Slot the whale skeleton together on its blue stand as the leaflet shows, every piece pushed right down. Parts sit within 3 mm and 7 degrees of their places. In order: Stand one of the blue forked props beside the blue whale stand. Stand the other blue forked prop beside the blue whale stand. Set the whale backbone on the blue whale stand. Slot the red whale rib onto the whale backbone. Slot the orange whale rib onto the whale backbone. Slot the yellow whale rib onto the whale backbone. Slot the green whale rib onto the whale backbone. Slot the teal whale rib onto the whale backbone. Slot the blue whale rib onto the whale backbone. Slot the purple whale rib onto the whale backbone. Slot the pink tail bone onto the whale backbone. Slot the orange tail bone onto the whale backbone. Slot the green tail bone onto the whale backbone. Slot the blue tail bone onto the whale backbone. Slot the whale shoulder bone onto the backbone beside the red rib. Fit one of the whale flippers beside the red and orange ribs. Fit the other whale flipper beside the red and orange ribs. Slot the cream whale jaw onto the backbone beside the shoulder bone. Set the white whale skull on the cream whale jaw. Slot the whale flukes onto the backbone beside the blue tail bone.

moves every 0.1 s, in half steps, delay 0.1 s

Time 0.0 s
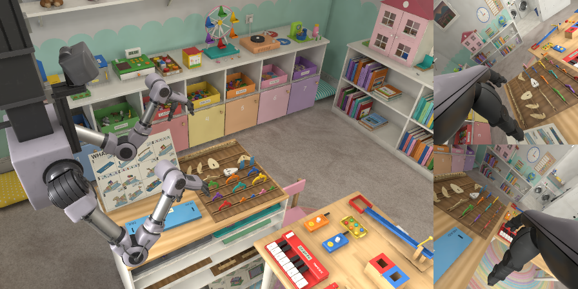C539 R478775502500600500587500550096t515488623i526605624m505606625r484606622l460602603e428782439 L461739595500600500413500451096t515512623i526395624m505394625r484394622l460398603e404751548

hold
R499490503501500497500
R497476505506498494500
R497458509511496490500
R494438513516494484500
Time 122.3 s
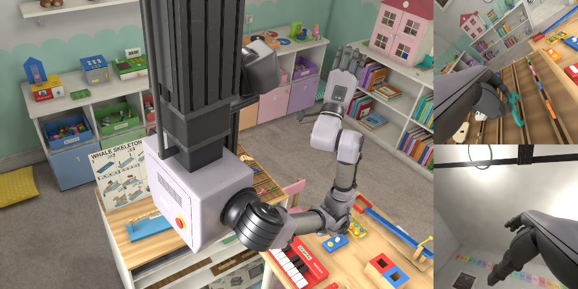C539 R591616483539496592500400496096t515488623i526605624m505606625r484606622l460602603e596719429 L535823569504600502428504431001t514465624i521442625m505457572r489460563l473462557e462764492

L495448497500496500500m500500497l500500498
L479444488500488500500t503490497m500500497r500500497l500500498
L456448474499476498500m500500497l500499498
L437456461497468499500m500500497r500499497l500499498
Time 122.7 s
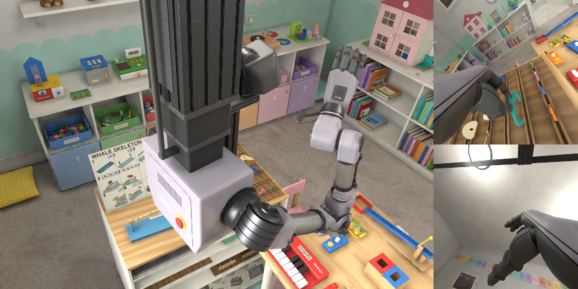C539 R591616483539496592500400496096t515488623i526605624m505606625r484606622l460602603e596719429 L533812568504600503431505428001t514465624i521442625m505456568r489460560l473462555e458764491

L430460458497464499500
L430462460499462498500m500500497r500499498l500499498
L428468458499462498500
L423472458499462498500
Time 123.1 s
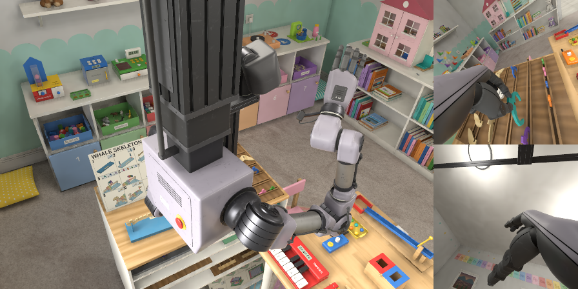C539 R591616483539496592500400496096t515488623i526605624m505606625r484606622l460602603e596719429 L519803560505600503452505412001t514465624i521442625m505456565r488459557l473461552e446764480

L421474458499462498500m500499499r500498499l500499499
L419474459497462499500
L419476459498464501500
L419478459498462501500
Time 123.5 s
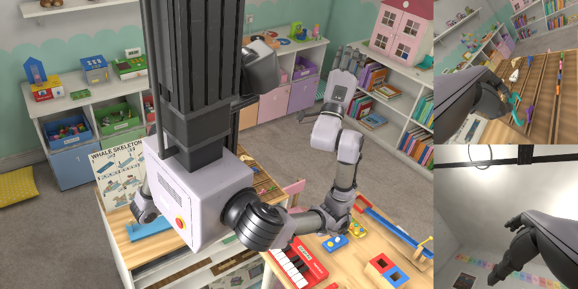C539 R591616482539496592500400496096t515488623i526605624m505606625r484606622l460602603e596719429 L502797551506600504479505402001t514465624i521442625m505456563r488457556l472460551e434761470

L421480458498462501500
L421480458498462501500
L422482460499464503500
L421484458499464503500
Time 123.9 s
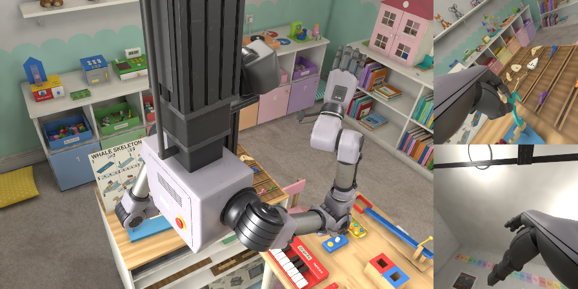C539 R591616483539496592500400496096t515488623i526605624m505606625r484606622l460602603e596719429 L484792542505600504507504400001t514465624i521442625m505455563r488457556l472460551e423754460

L421488458499462503500
L423494458499462503500
L421500458499464503500
L418508455499464503500
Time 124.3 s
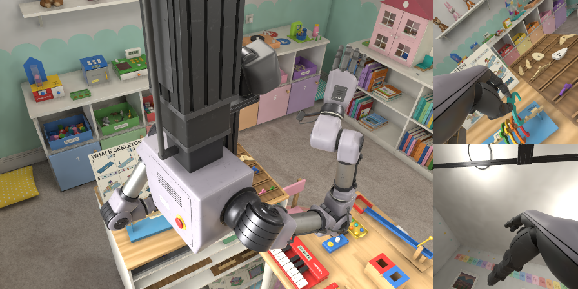C539 R591616483539496592500400496096t515488623i526605624m505606625r484606622l460602603e596719429 L467789533503600505534504406001t514465624i521442625m505455563r488457556l472460551e414746452

L421520456497464503500
L426530459497466505500
L433540463499470504500
L451540472499480503500
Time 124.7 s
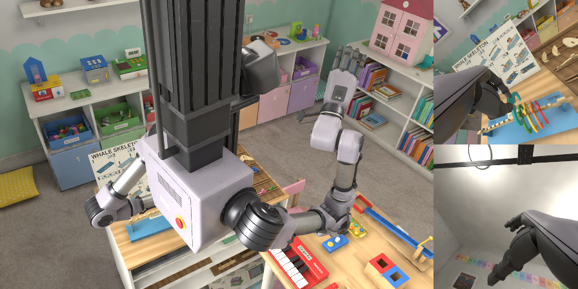C539 R591616483539496592500400496096t515488623i526605624m505606625r484606622l460602603e596719429 L450793524500600504558503419001t514465624i521442625m505455563r488457556l472460551e404735446

L476536485499490503500
L490526495
hold
hold
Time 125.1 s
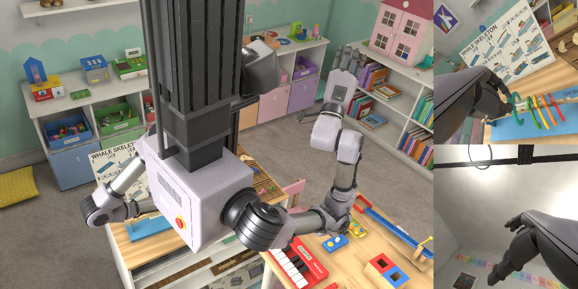C539 R591616483539496592500400496096t515488623i526605624m505606625r484606622l460602603e596719429 L443800520498600504566504425001t514465624i521442625m505455563r488457556l472460551e402732444

hold
hold
L503502501499496498500
L504502501499492498500
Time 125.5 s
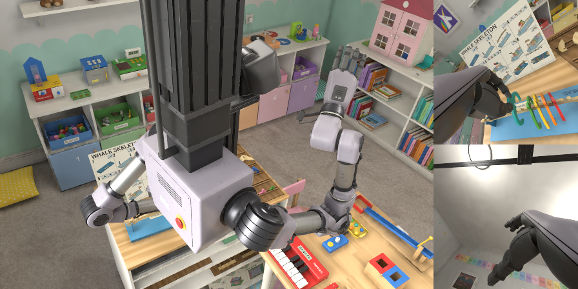C539 R591616483539496592500400496096t515488623i526605624m505606625r484606622l460602603e596719429 L443801520498600504566504425001t514465624i521442625m505455563r488457556l472460551e402732445

L505502503500492500500
L503506501500492500500
L501518502
L500528500
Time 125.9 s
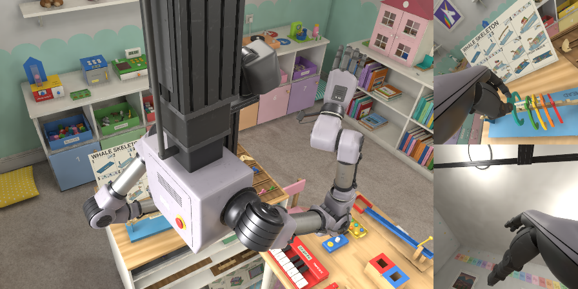C539 R591616483539496592500400496096t515488623i526605624m505606625r484606622l460602603e596719429 L443802520499600503570503429001t514465624i521442625m505455563r488457556l472460551e404735445

L502536499
L500538500
L500534500
L500526500t504489497
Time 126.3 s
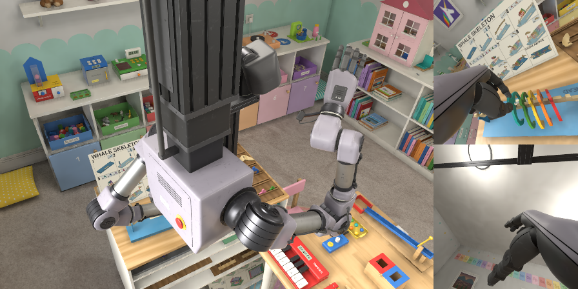C539 R591616483539496592500400496096t515488623i526605624m505606625r484606622l460602603e596719429 L444810520498600503570503429001t514465624i521442625m505455563r488457556l472460551e407737445

L500522500
L500520500
hold
hold
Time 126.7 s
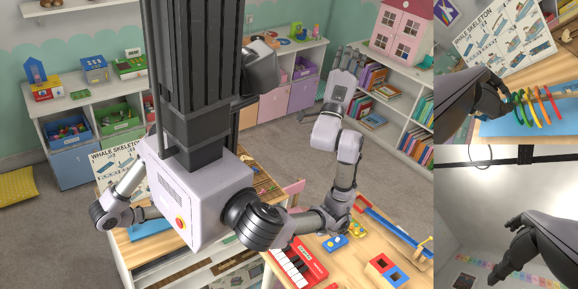C539 R591616483539496592500400496096t515488623i526605624m505606625r484606622l460602603e596719429 L444814520498600503570503429001t515465624i521442625m505455563r488457556l472460551e408739446

L500502500
hold
Lt502492497i499508497
Lt501497499i500503499
Lt500501500i500499500
hold
Lt500501500i500499500
Lt500501500i500499500
Lt500503500i500497500
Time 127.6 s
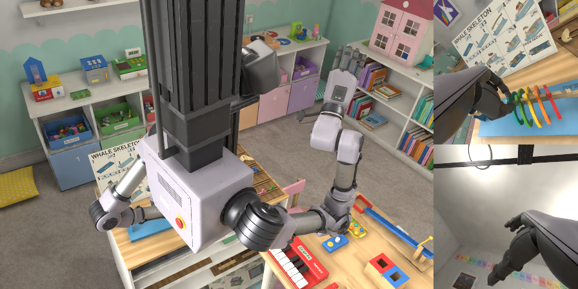C539 R591616483539496592500400496096t515488623i526605624m505606625r484606622l460602603e596719429 L444814520499600503570503429004t515467624i522440625m505455563r488457556l472460551e408739446

Lt500506500i500494500m500501503r500501503l500501502
Lm500501507r500501505l500501504
Lm500501509r500501505l500501504
L500498500r500501506l500501505
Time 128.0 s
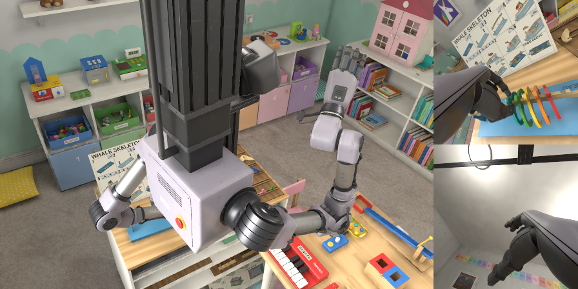C539 R591616483539496592500400496096t515488623i526605624m505606625r484606622l460602603e596719429 L444815520499600503570503429011t515472624i522435625m505456566r488458558l472461553e408739446

L500484500m500500505r500501505l500501504
L503468501500502500500r500501504l500501504
L522466516500510500500r500501502
L545472534500518500500
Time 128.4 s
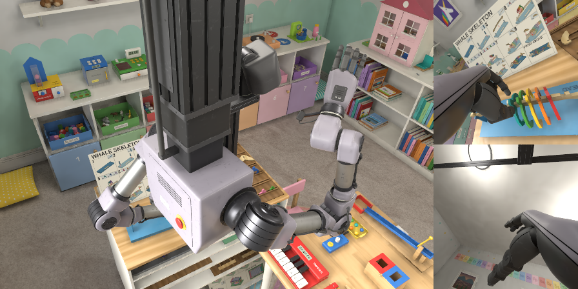C539 R591616483539496592500400496096t515488623i526605624m505606625r484606622l460602603e596719429 L444811520499600503570503429013t515473624i522434625m505457573r489459565l473462558e407738445

L569486551500526500500
L581500562498532501500
L589508566497536499500
L586508565499536498500
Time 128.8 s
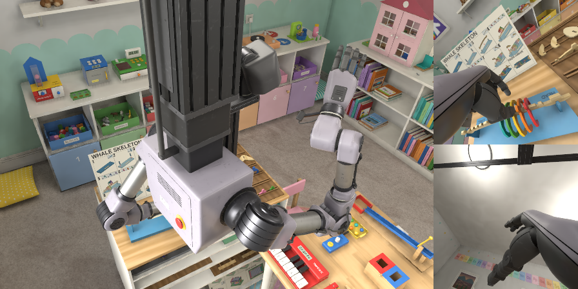C539 R591616482539496592500400496096t515488623i526605624m505606625r484606622l460602603e596719429 L458808530499600503555503417013t515473624i522434625m505457574r489460566l473462559e414746452

L586508565499536498500
L586508565500536500500
L589506566500536500500
L587506562501536497500
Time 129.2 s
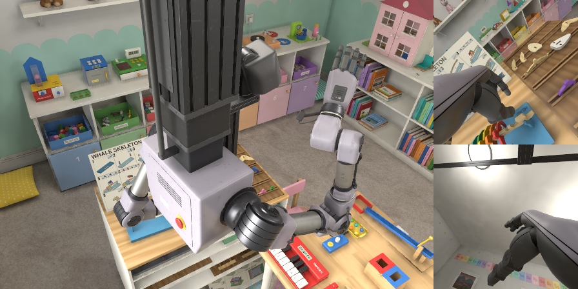C539 R591616483539496592500400496096t515488623i526605624m505606625r484606622l460602603e596719429 L477810545500600502530502405013t515473624i522434625m505457574r489460566l473462559e425756463

L588506564501536497500
L586506565499536498500
L585506563499534498500
L587506560502534499500
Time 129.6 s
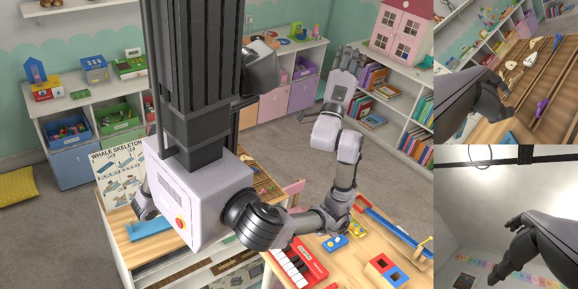C539 R591616483539496592500400496096t515488623i526605624m505606625r484606622l460602603e596719429 L496811559501600502503502400013t515473624i522434625m505457574r489460566l473462559e438762476

L589506562502536499500
L590506563499536498500
L587506562499536498500
L587506562502536499500
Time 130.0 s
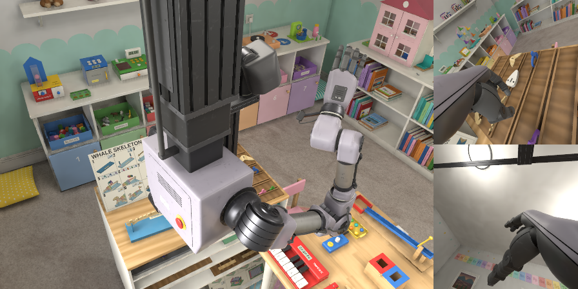C539 R591616483539496592500400496096t515488623i526605624m505606625r484606622l460602603e596719429 L513812571501600502480502402013t515473624i522434625m505457574r489460566l473462559e453764489

L589506560502536499500
L587504560501536497500
L589504562501536497500
L589504562504536499500
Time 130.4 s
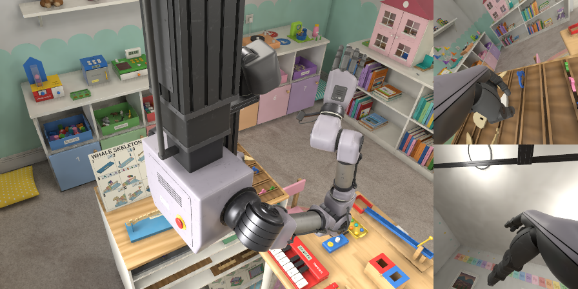C539 R591616482539496592500400496096t515488623i526605624m505606625r484606622l460602603e596719429 L535814586502600501451502413013t515473624i522434625m505457574r489460566l473462559e469761503

L585504555502534499500
L569506545502528499500
L543514528501518497500
L521522512499508498500
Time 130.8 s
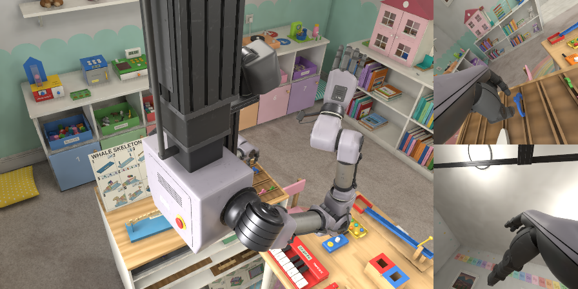C539 R591616483539496592500400496096t515488623i526605624m505606625r484606622l460602603e596719429 L554815598503600502430504428013t515473624i522434625m505457574r489460566l473462559e487752517

L505520503500502500500
hold
hold
hold
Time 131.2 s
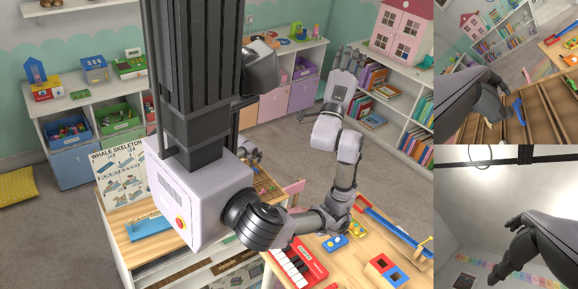C539 R591616483539496592500400496096t515488623i526605624m505606625r484606622l460602603e596719429 L556818600503600502428504431013t515473624i522434625m505457574r489460566l473462559e491749519

L496508499
L492518501
L492524502
L499526503
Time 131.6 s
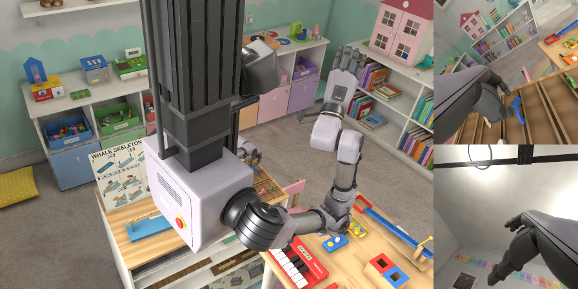C539 R591616483539496592500400496096t515488623i526605624m505606625r484606622l460602603e596719429 L555820600503600502428504431013t515473624i522434625m505457574r489460566l473462559e491749519

L503522501
L501520497
hold
L500504500
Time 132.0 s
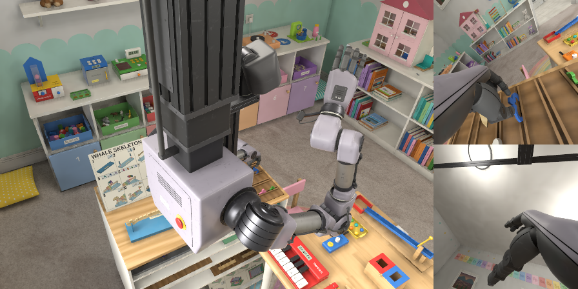C539 R591616483539496592500400496096t515488623i526605624m505606625r484606622l460602603e596719429 L555825600503600502428504431013t515473624i522434625m505457574r489460566l473462559e494747521

hold
hold
Lt500499500i500501500
Lt500495500i499504500
hold
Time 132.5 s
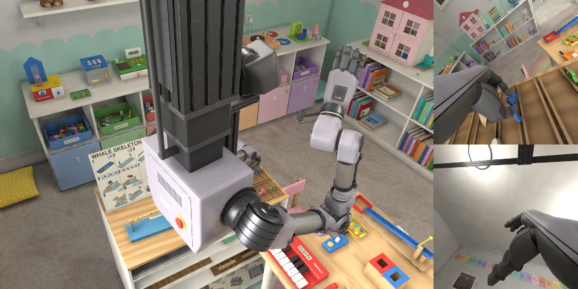C539 R591616483539496592500400496096t515488623i526605624m505606625r484606622l460602603e596719429 L555825600503600502428504431012t515473624i522434625m505457574r489460566l473462559e494746521

Lt500496500i499504500
Lt500496500i499505500
Lt500496500
Lt500496500i499505500
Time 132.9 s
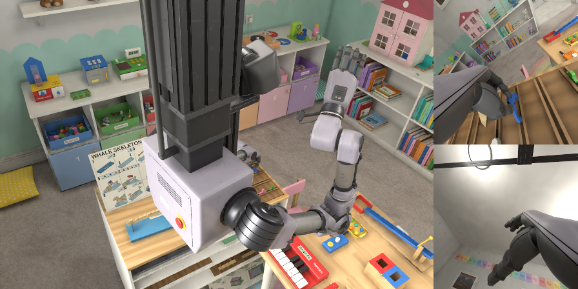C539 R591616483539496592500400496096t515488623i526605624m505606625r484606622l460602603e596719429 L555825600503600502428504431004t515467624i522440626m505457574r489460566l473462559e494746521

Lt500499500i500502500
Lt501496499i500506498m500500499r500500499l500500499
Lt501491497i499509496m500500497r500500497l500500497
L500498500t501489496i499511495
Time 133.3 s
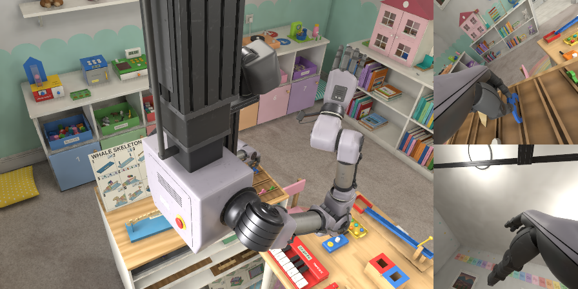C539 R591616483539496592500400496096t515488623i526605624m505606625r484606622l460602603e596719429 L555825600503600502428504431002t515466625i521442626m505457573r489460565l473462559e494746521

L500490500i499510496m500500497r500500497
L500480500t502488496i499511496m500500497r500500497l500500498
L500468500m500500497l500500498
L501458502m500500497r500500497l500500498
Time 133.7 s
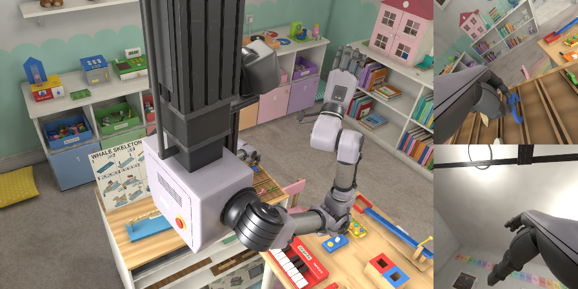C539 R591616483539496592500400496096t515488623i526605624m505606625r484606622l460602603e596719429 L555822600503600502428504431001t514465624i521442625m505457569r489460561l473462556e493748520

L499450503t503489497m500500497r500499497l500499498
L500448500
L500460500m500500497r500499498l500499498
L502474499
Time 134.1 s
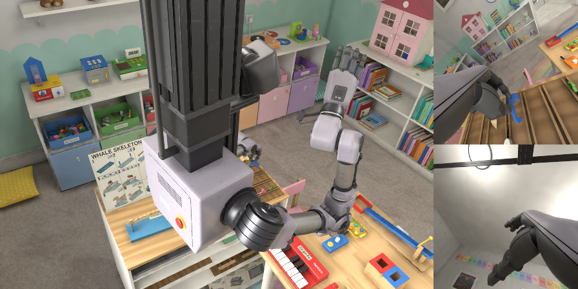C539 R591616483539496592500400496096t515488623i526605624m505606625r484606622l460602603e596719429 L555811600503600503428504431001t514465624i521442625m505457566r488459558l473461553e489750519

L500486500
Lm500499498r500499499l500499498
hold
hold
B499501500
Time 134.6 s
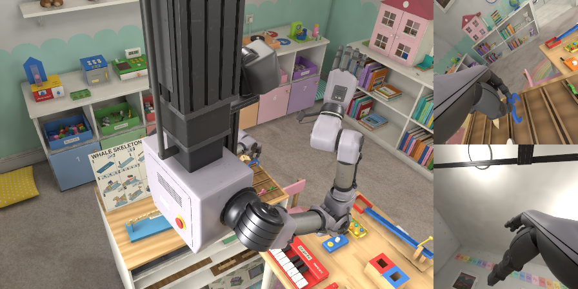C539 R591616483539496592500400496096t515488623i526605624m505606625r484606622l460602603e596719429 L555809600503600502428504431001t514465624i521442625m505456563r488458556l472460551e488751519

B491502501
B479504502
B473505503
B477505503
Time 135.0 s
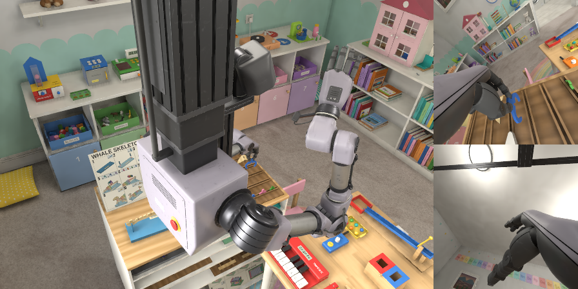C539 R585616480538496592500400496096t515488623i526605624m505606625r484606622l460602603e592719427 L549809598503600502428504430001t514465624i521442625m505456563r488458556l472460551e484751517

hold
hold
Lt504489497m500499500r500499499
hold
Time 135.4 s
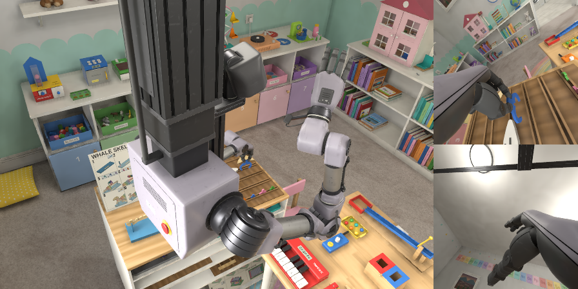C539 R581616479538496592500400496096t515488623i526605624m505606625r484606622l460602603e586719425 L545809596504600502429504430001t514465624i521442625m505456563r488458556l472460551e477751514

hold
hold
L489496491500496500500
L473494481500490500500
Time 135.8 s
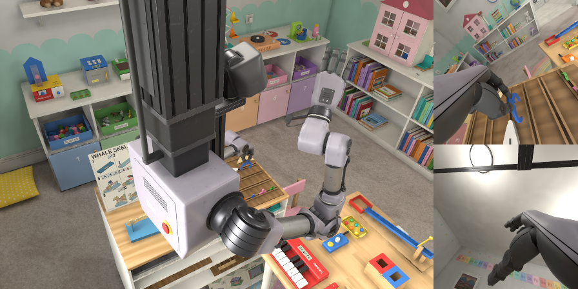C539 R581616479538496592500400496096t515488623i526605624m505606625r484606622l460602603e587719425 L544809596503600502429504430002t515465624i521442625m505455562r488457555l472460551e478751514

L454492469500482500500
L442486458500476500500
L428484447498470501500
L420482442498466501500
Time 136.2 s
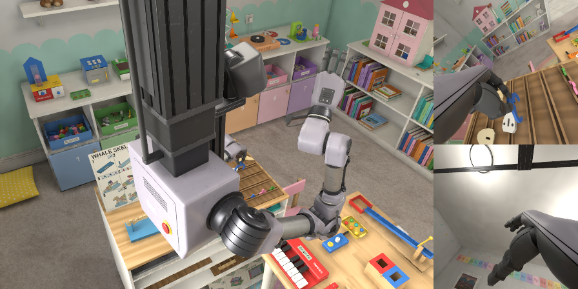C539 R581616479538496592500400496096t515488623i526605624m505606625r484606622l460602603e587719425 L534806588503600503440504420002t515465624i521442625m505455563r488457555l472460551e468757507

L418480440500466500500
L420480440500466500500
L420480440498466501500
L417480439498466501500
